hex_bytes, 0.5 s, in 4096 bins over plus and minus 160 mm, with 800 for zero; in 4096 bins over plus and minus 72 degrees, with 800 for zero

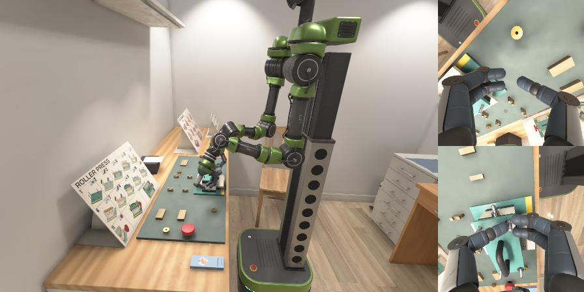R 2 559 1087, -1 100 0, 99 1 -13, 4, tips 0 -12 130, 12 9 131, -12 9 131. L -40 556 852, -1 100 1, -72 0 -69, 16, tips 0 18 129, 12 -16 130, -12 -16 131. Base. Camera 1510, 1 37 93, 100 -3 0

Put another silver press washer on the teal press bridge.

88F7F46E88117E58E8DDB8007A480280086880180086E8017B77E57EB802801815D3E80082C7FF8007DB8018007D87FF800800800
